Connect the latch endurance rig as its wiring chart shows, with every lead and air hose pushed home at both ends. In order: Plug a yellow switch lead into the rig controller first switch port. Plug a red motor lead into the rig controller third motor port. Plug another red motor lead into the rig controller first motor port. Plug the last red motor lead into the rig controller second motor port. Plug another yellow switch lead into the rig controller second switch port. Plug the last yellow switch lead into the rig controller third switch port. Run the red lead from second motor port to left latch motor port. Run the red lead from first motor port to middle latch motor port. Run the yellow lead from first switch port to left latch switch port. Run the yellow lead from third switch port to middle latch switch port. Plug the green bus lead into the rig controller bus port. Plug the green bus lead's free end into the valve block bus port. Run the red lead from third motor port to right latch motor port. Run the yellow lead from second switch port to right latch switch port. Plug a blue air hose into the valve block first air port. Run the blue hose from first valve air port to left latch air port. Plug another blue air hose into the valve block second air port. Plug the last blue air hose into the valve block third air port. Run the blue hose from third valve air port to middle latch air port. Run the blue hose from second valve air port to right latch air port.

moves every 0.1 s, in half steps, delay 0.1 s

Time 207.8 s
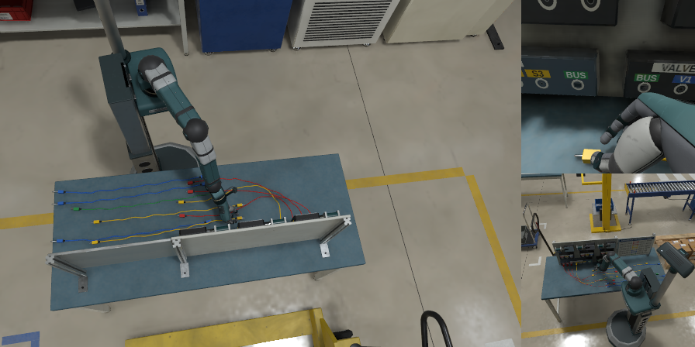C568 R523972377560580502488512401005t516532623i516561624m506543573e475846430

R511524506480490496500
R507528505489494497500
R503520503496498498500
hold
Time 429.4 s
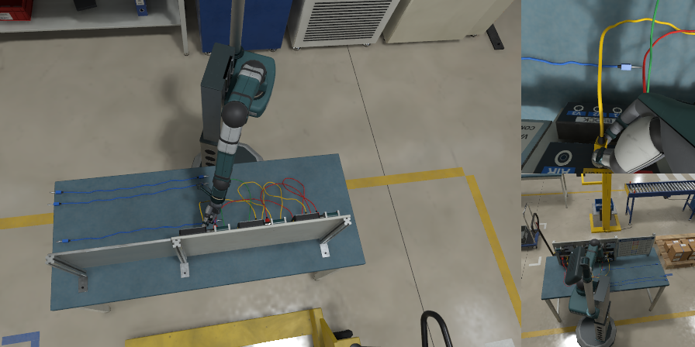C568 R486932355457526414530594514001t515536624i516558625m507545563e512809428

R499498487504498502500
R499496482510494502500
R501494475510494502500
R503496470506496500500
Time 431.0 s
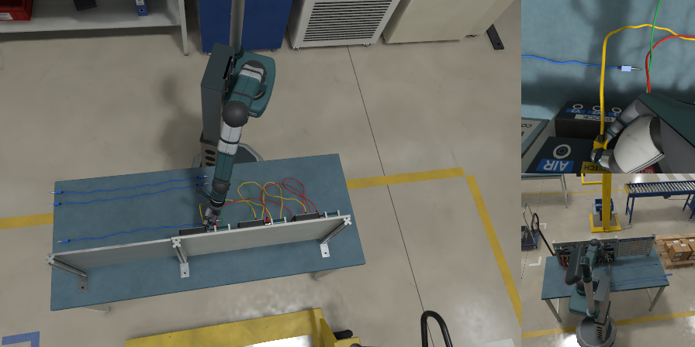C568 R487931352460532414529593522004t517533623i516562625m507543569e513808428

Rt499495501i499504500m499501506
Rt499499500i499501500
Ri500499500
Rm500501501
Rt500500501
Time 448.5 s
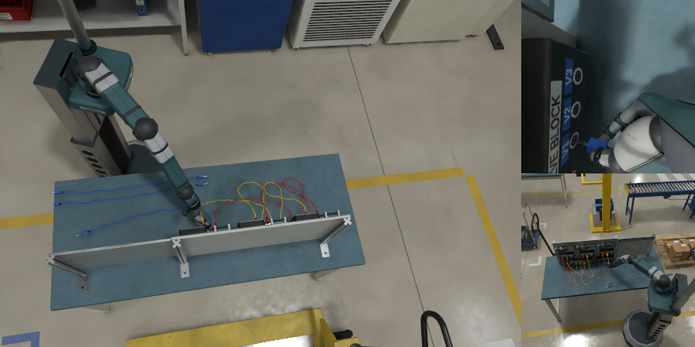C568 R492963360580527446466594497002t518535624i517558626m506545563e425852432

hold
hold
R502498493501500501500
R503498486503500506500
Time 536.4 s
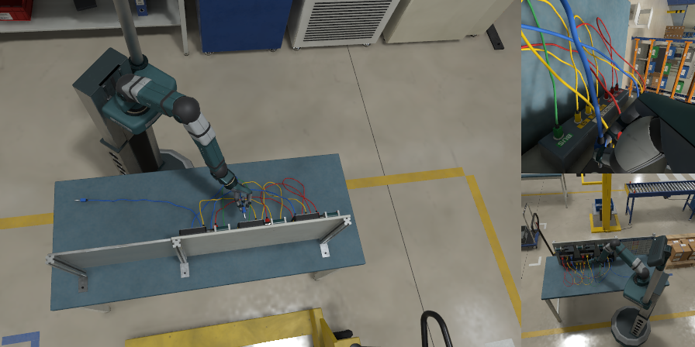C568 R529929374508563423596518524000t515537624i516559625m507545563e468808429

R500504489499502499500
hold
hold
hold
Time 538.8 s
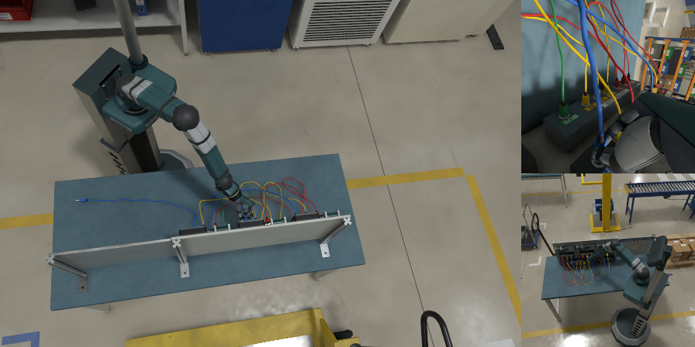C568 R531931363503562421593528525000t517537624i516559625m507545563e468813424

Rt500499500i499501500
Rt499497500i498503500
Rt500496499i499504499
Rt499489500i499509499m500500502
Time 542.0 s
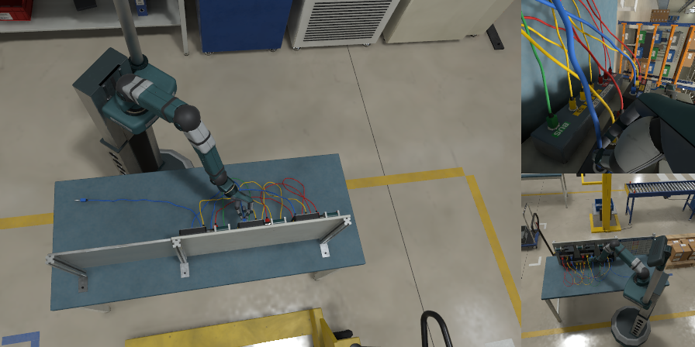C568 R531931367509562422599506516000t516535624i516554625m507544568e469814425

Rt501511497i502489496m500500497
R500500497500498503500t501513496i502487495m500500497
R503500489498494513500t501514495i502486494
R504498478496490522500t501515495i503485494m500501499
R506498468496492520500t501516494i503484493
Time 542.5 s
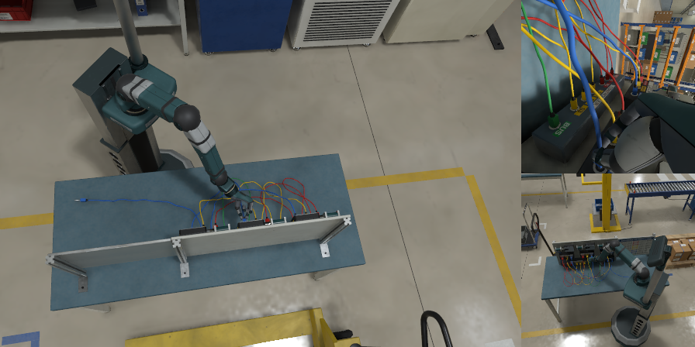C568 R531931367507562422598510517000t516536624i516554625m507544564e469814425

R506498462498498510500t500516494i502483493
R506500465498500504500t499517494i501481492m500500499
R504502472
hold
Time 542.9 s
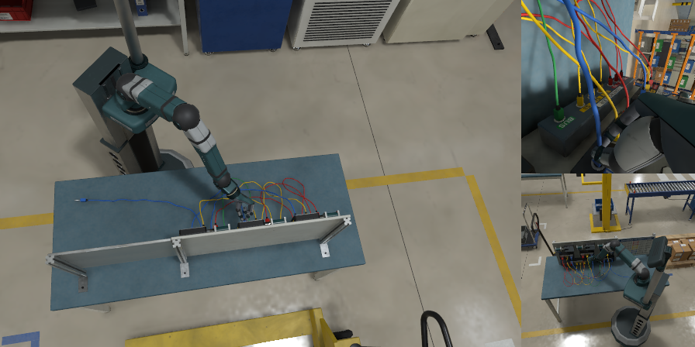C568 R531931363504561421596520521000t518537623i517554625m507545564e468814424

hold
R502504485
R502504487
R502502493500500500500
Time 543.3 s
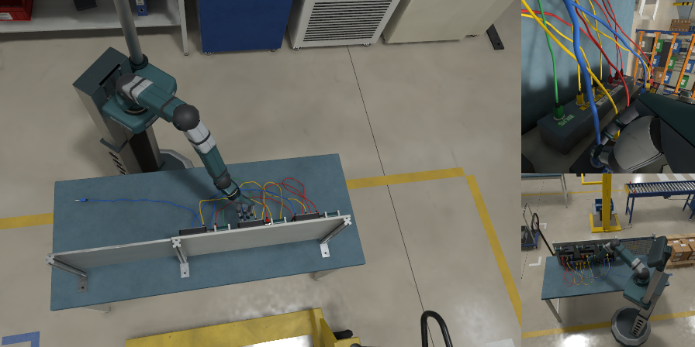C568 R531930363504561421596520521000t520538623i520555626m507545563e468814424

R501500499
Rt497510496i499486494m500499502
R500500497t496499499i497499498m500500506
R501500499t496491501i496509500m500499510
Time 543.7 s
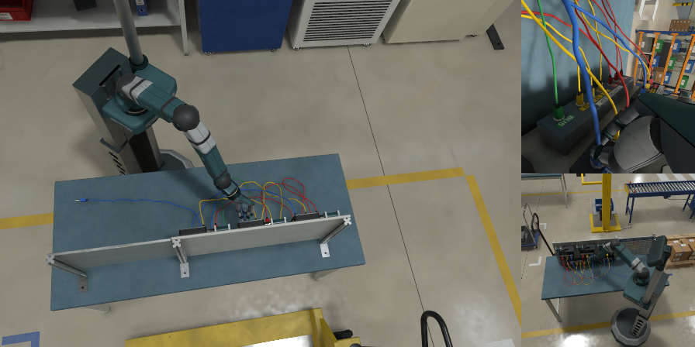C568 R531930363505562421596520521000t519537624i519555626m507544564e468813424

R501500499500500500500t496490501i497511500m499499509
Rt496490501i497512500
Ri498505500m500500502
R500500500t499499500i499501500
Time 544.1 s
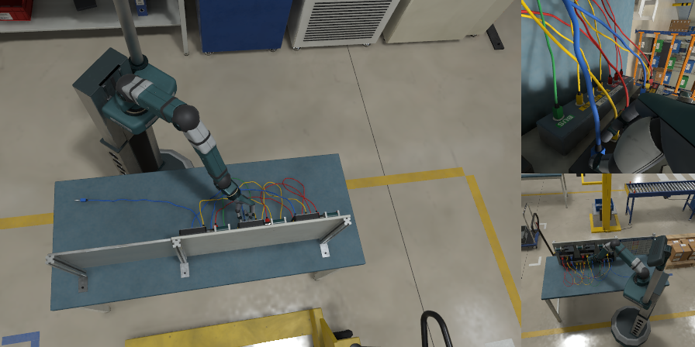C568 R532930363505562421596520521012t515527624i515566625m506543574e468813424

Rt500501500i500499500
hold
hold
R499500499
hold
R499500499
R499500499
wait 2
R496482525500496500500
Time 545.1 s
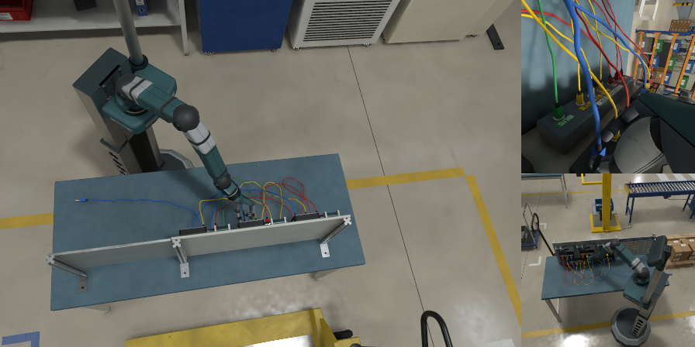C568 R531930363504562421596520521012t515527624i515566625m507543574e468813424

R488464549500494500500
R461456552499498499500t501506499i501494499m500500499
R433458542500502497500t500502500i500498500m499500500
R407474526500508497500t501507499i501494499m500500499
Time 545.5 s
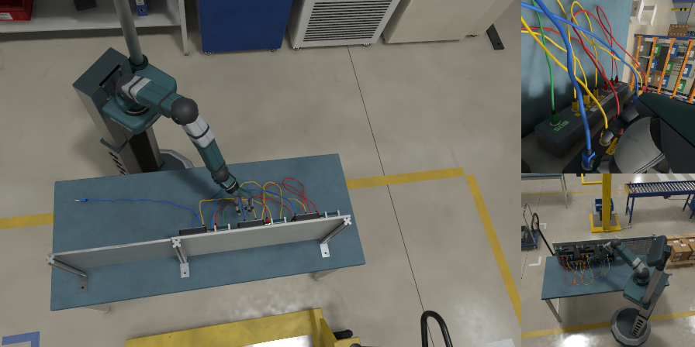C568 R528924371507561421595520523011t515528624i515565625m507543574e466805428

R393494514500512497500t500498500i499501500m500500501
R386510509500514497500t500499500
R384516509500516497500t500497501
R382516508500518497500
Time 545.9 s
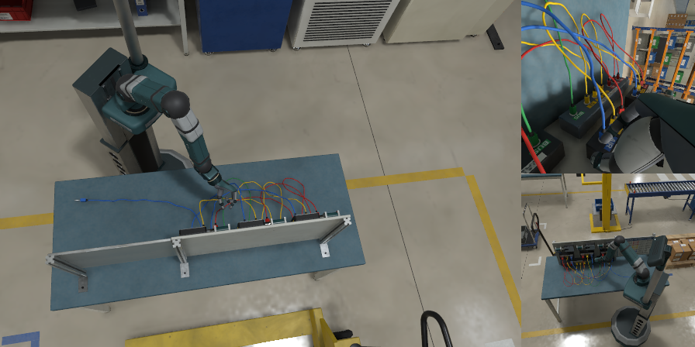C568 R507922376502561421597517516007t515531624i515563625m506543574e459797428

R382516508500518497500
R384518506499520499500
R385518508499520499500
R385518508499522499500
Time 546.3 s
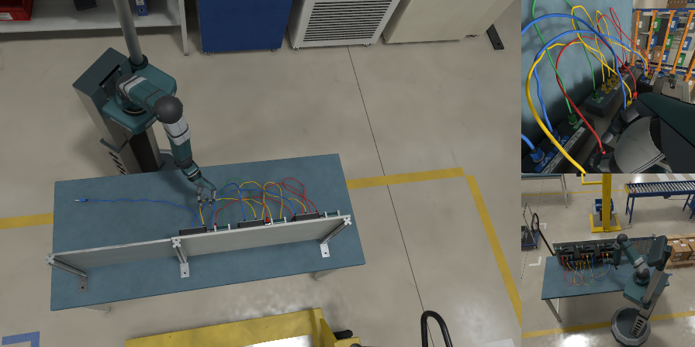C568 R483925378493561421599515503009t515529625i515564625m506543575e453798422

R384518506500524497500
R384518504500526497500
R385520502499528499500
R384520501497528497500
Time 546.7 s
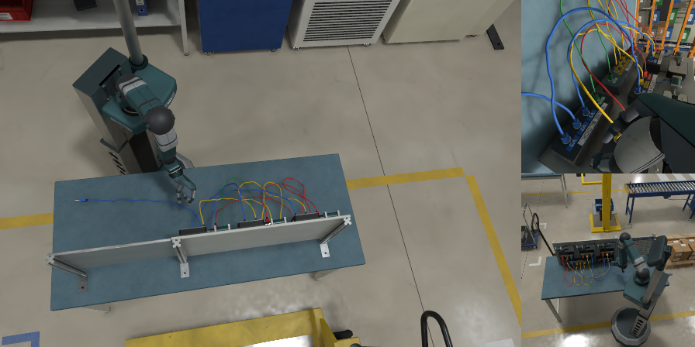C568 R459929381481561423598513486009t515529625i515564625m506543575e446802413

R384522498497530497500
R383522497499532499500
R384522495499534499500
R384524495497536497500
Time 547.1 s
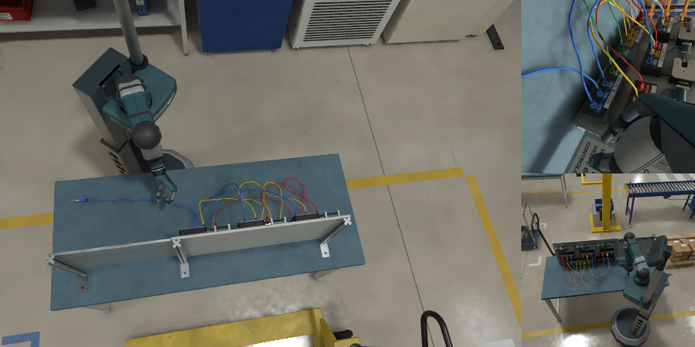C568 R435933381466561428593510465009t515529625i515564625m506543575e434810402

R384524495497536497500
R385526497499536499500
R387528501497536500500
R386532507496536498500
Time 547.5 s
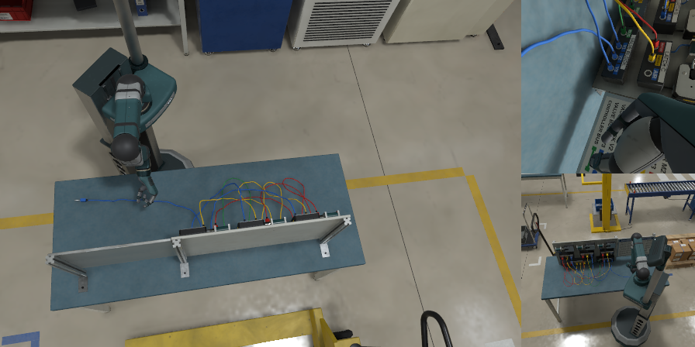C568 R410939381450561439581508442009t515529625i515564625m506543575e416819394

R388534511496536498500
R389538512499536499500
R390540517499536499500
R392542518497536500500
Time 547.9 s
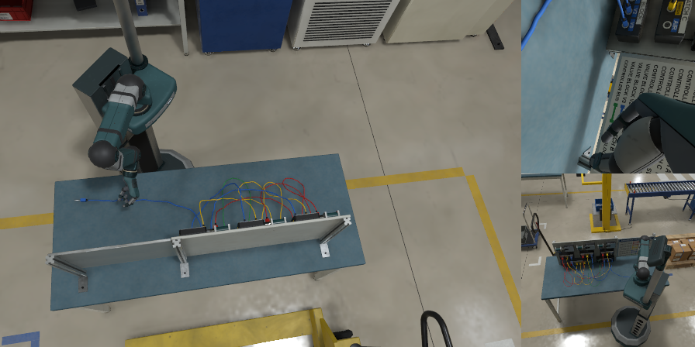C568 R387946384437561452563505423009t515529625i515564625m506543575e395829392

R392542518497536500500
R392542518497534500500
R393540520497534500500
R392540521497534500500
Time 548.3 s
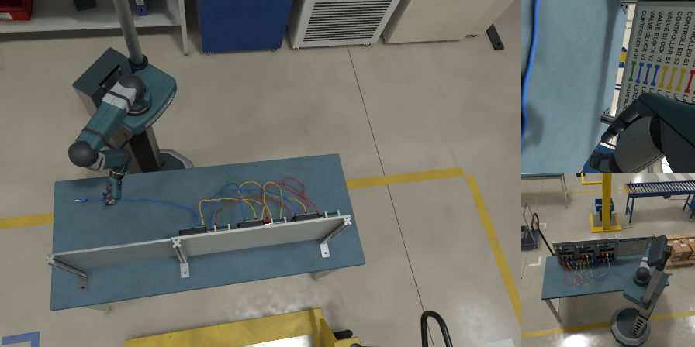C568 R364955388427560468542503409009t515529625i515564625m506543575e374838396

R393540520497532500500
R404538517497528500500
R419530515497522500500
R453518511500512500500
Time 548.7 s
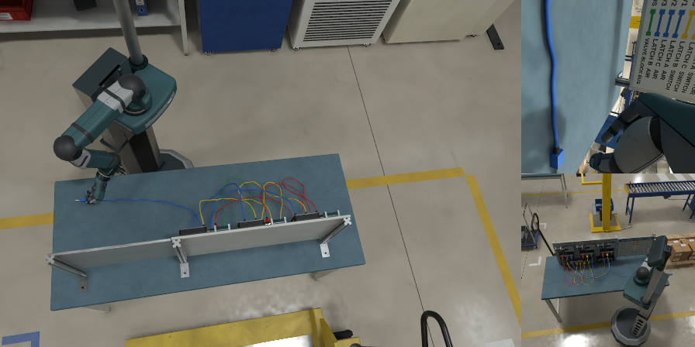C568 R342963393422560484521500402009t515529625i515564625m506543575e358845404

R484506504500504500500
R499500501
hold
hold
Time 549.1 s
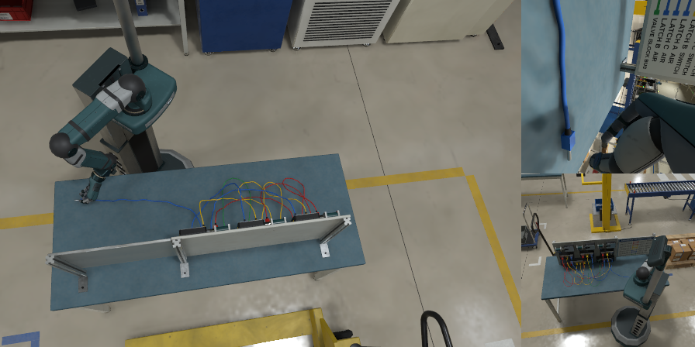C568 R336966394421560488515500401009t515529625i515564625m506543575e354846407

hold
R500520500503498500500
R500540500506498500500
R500548503507498502500
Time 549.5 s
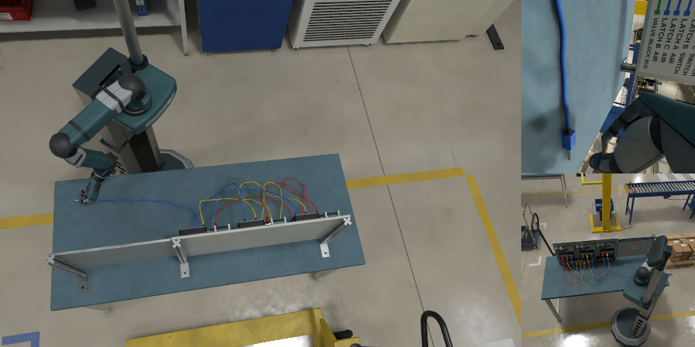C568 R336967394421560488515501401009t515529625i515564625m506543575e354847407

R500542503
R501534501503498500500
R501526499
R501514499
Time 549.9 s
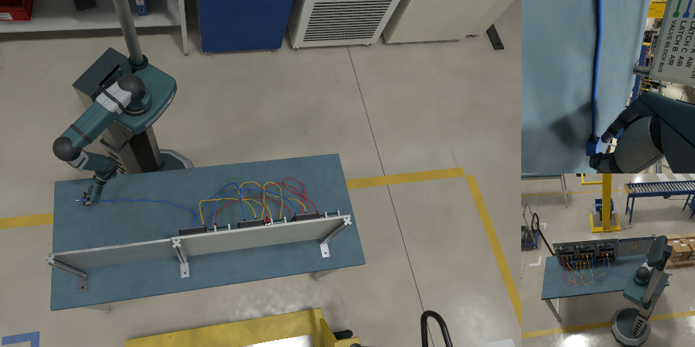C568 R336976395421560489517504401009t515529625i515564625m506543575e354855407

R500504500
hold
Rt500506500i500497501
hold
Rt500506500i501495500
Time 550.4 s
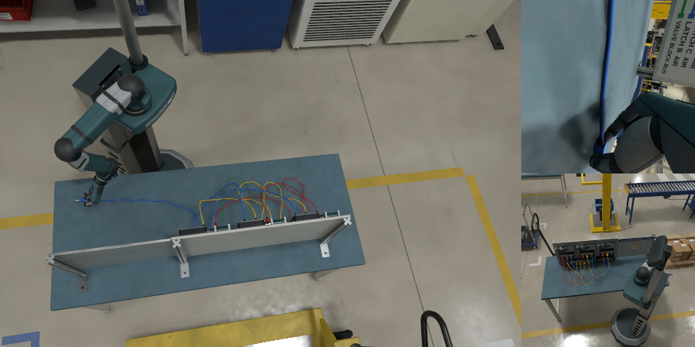C568 R336978395421560489517505402008t515530625i515563625m506543575e355857408

Rt500506500i501493500
Rt500505498i501493498m500500499
Rt501516494i502484494m500500497
Rt503526489i505475488
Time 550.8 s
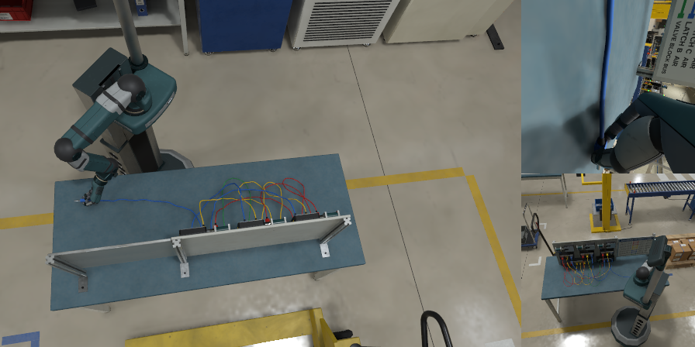C568 R336978395421560489517505402002t515535625i516560627m506543575e355857408

Rt503529487i505473487m500500497
R500488500m500500497
R500470500m500500497
R500454500t504528487m500500497
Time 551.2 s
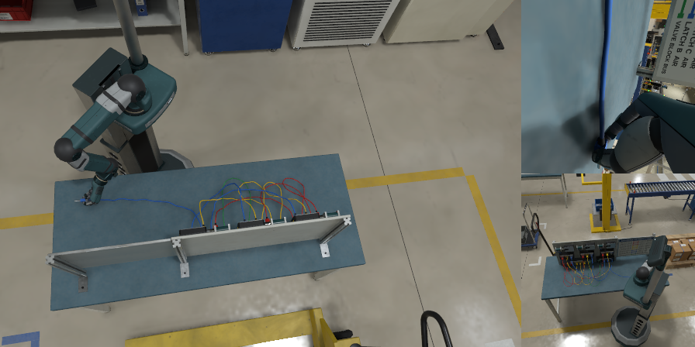C568 R336977395421560489517505402000t515536624i516558625m506544571e355856407

R500446500i504473487m500500497
R500456500
R499478501t504528488m500500497
hold
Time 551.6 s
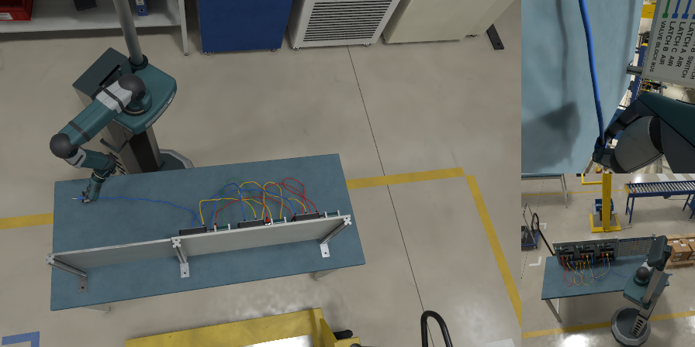C568 R336967394421560489517505402000t515536624i517558626m506544567e354846407

Rm500500497
hold
hold
R514468495501496501500t506533483i506468483m500501499
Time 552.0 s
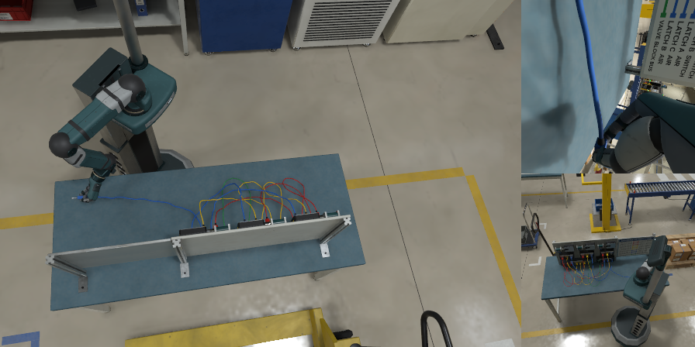C568 R336967395421560489517505402000t515536624i517558625m507544564e354846407

R529434490504490502500t506535482i506467482
R537412485506486500500m500501499
R542402481507484502500
R542398478508484500500
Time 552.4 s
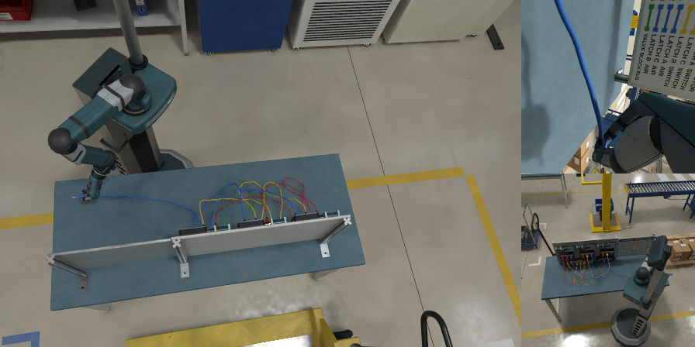C568 R342952392421560485524508403000t515536624i516558625m507545563e358834405

R546400476510482499500
R557412480519480494500
R573428485532476487500
R581444491540474485500
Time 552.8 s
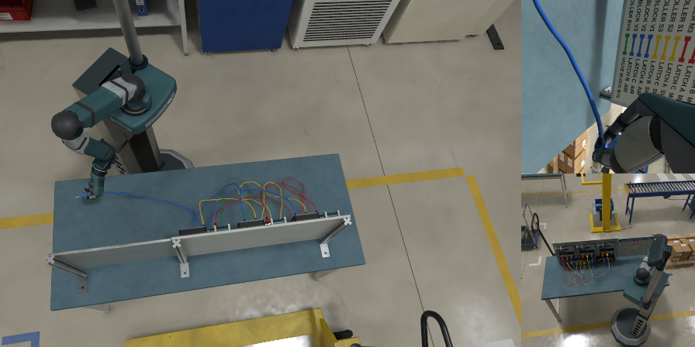C568 R354933387426564481538518409000t515536624i516558625m507545563e370808408

R584454494543474482500
R585460495545476483500
R584460496546474485500
R579464495543474488500
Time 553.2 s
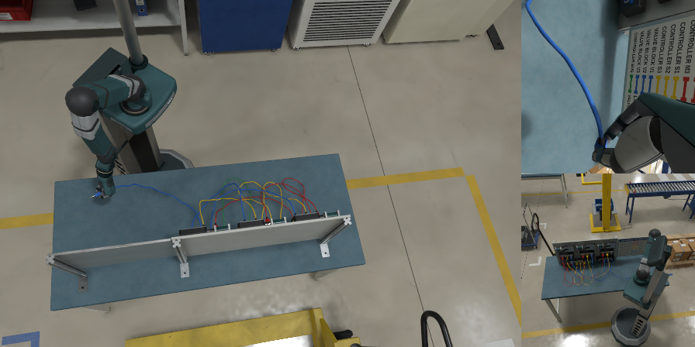C568 R371924387436576490557538427000t515536624i516558625m507545563e387785419

R572468493537478490500
R547480495524488494500
hold
R506500497
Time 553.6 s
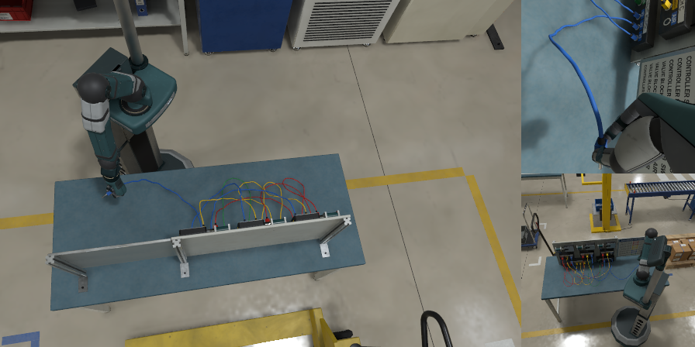C568 R383918387441581499567549445000t515536624i516558625m507545563e397777426

R503502497501500499500
hold
hold
hold
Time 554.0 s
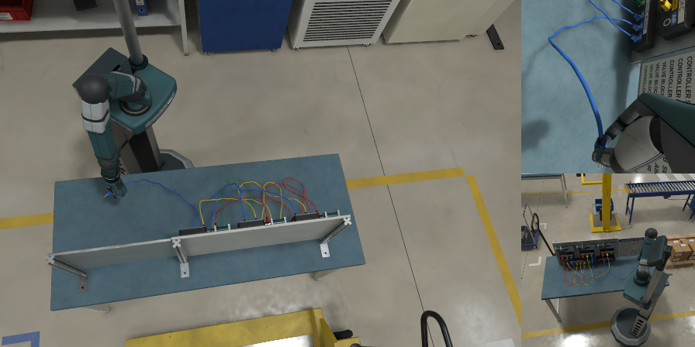C568 R383918386441581500567549445000t516536624i516558625m507545563e398777426

hold
R501500501
hold
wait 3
B498500502
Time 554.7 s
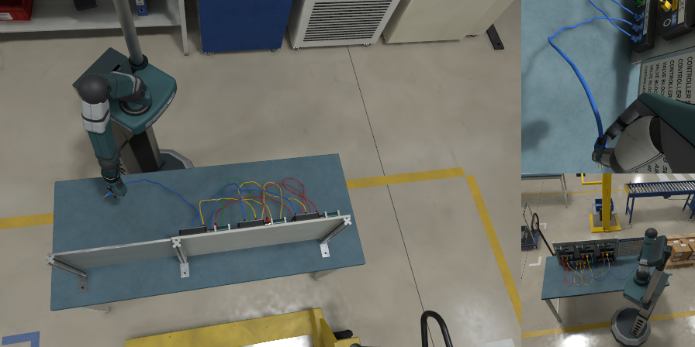C568 R383919387441581500568549445000t516536624i516558625m507545563e398777426

B490500508
B477500516
B464500519
B454500522
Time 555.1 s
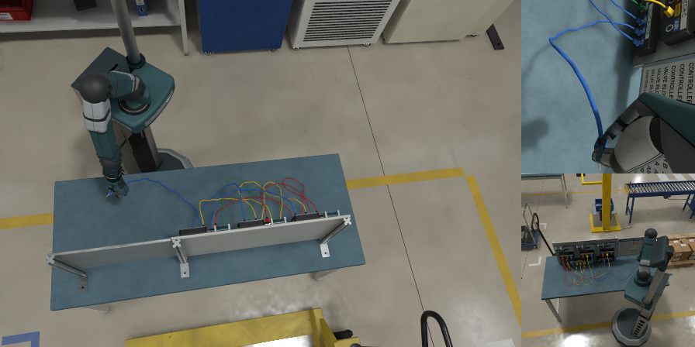C568 R384919388441581497570549448000t516536624i516558625m507545563e396777428

R499498501 B446500530
B439499536
R501500501 B436499541
B435499542
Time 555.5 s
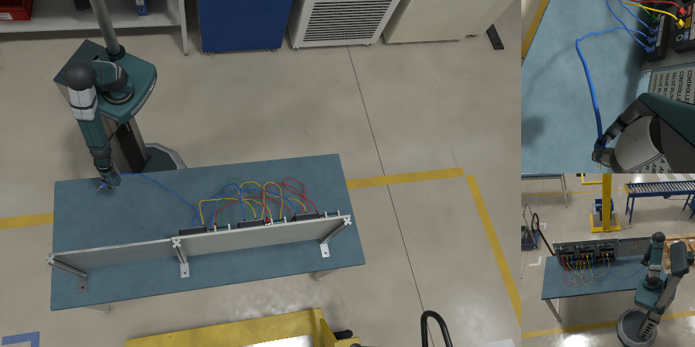C568 R374918398442581491575549455000t516536624i516558625m507545563e382777439

B437499542
B442500540
B449500536
B458500531
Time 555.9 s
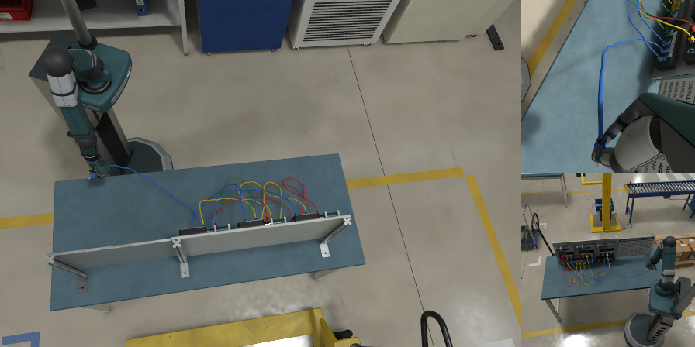C568 R360918408444581484580549465000t516536624i516558625m507545563e364777450

B470501524
B483501514
hold
R506500497
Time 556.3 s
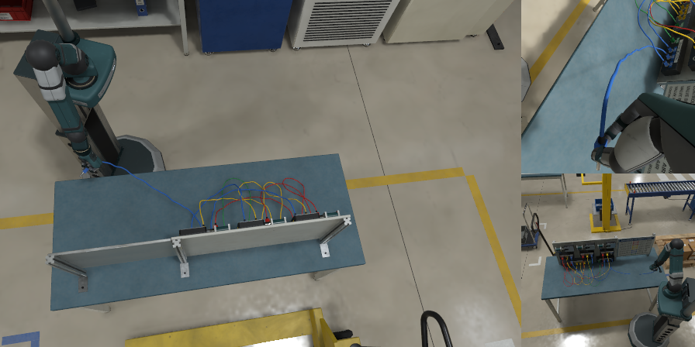C568 R353918412445581480582549471000t517536624i516558625m507545563e354777454

hold
hold
hold
hold
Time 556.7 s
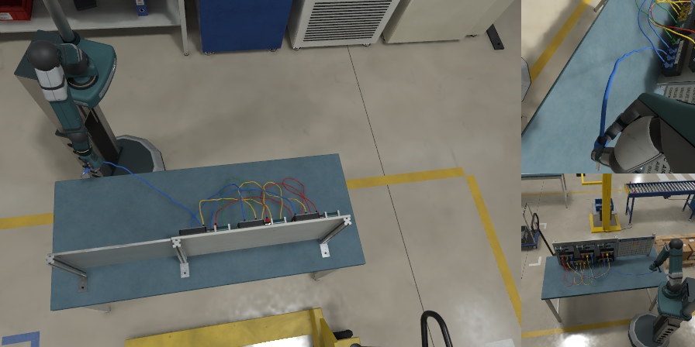C568 R354918412445581480582549471000t517536624i516558625m507545563e354777454

hold
B500500500
R510496493500496500500
R536488477497488500500
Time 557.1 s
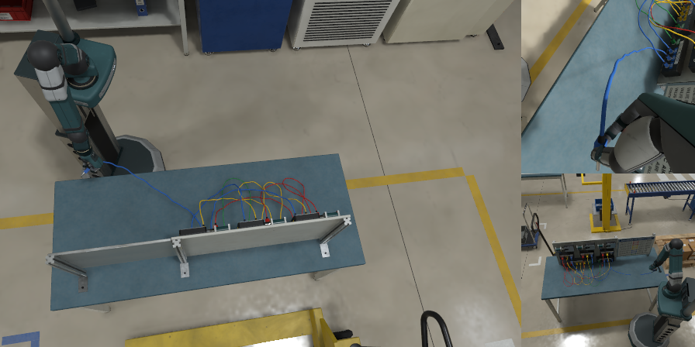C568 R354918412445581480582549471000t518537624i516558625m507545563e354777454

R564480460494482500500
R583474448492478500500
R591472446492476500500t502534483
R596472447493476498500
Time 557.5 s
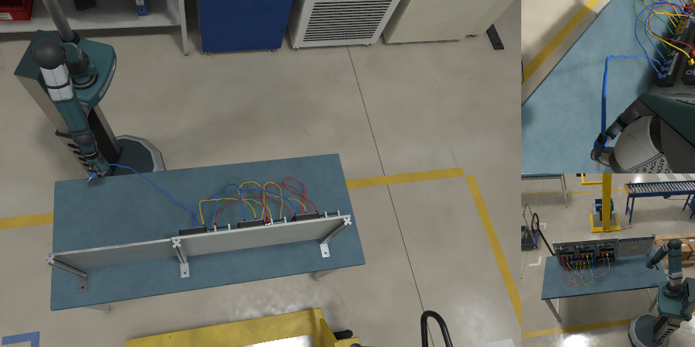C568 R365915404448580471585548479000t518537624i516558625m507545563e359776456

R599470457493474498500
R605470472490474498500
R609470489489472497500
R610470502489472497500
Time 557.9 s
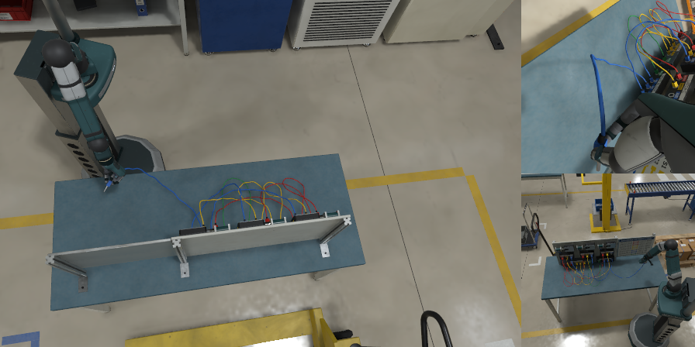C568 R385908394455578457588547492000t518537624i516558625m507545563e366777457

R611472512490472495500
R613478516490472495500
R614482518490472495500
R612486519490472495500
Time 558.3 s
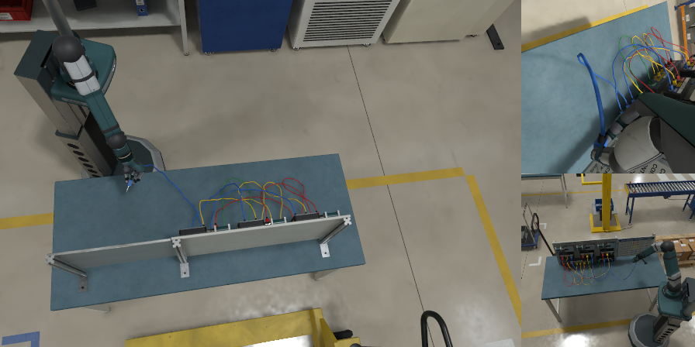C568 R408903394467575443589545507000t518537624i516558625m507545563e373777462

R612490522490472495500
R612492525490474495500t501534483i507466481
R612494525492476494500
R614498523492476494500
